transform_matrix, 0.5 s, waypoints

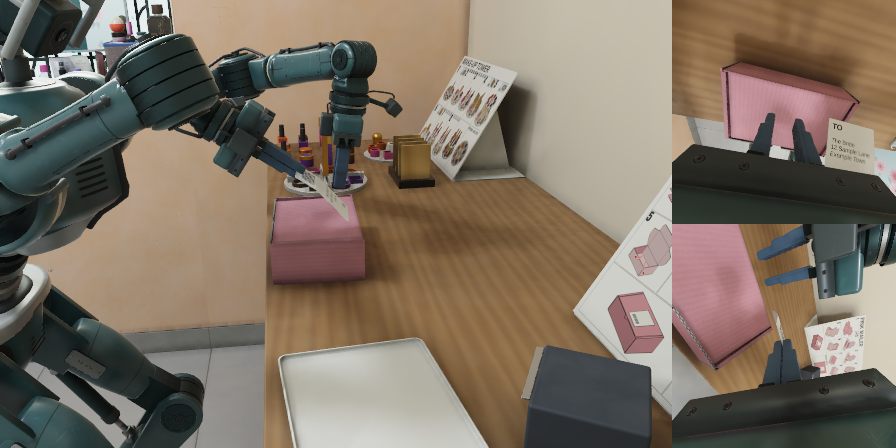R 447 -45 992, 82 -7 -57, 57 -4 82, 0. L 525 52 945, -14 1 -99, -3 -100 -1, 26. Base. Camera 434 -979 1259, 7 93 -36, 100 -9 -3
right matrix: 0.074 0.567 0.821 0.447 0.997 -0.037 -0.065 -0.045 -0.007 0.823 -0.568 0.992; gripper: 0.000
left matrix: 0.990 -0.029 -0.141 0.525 -0.028 -1.000 0.011 0.052 -0.141 -0.007 -0.990 0.945; gripper: 0.026
base: 0.000 0.000 0.000

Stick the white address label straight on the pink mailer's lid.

right matrix: 0.065 0.567 0.821 0.453 0.998 -0.032 -0.057 0.020 -0.006 0.823 -0.568 0.959
left matrix: 0.990 -0.029 -0.140 0.526 -0.027 -1.000 0.011 0.039 -0.140 -0.007 -0.990 0.939
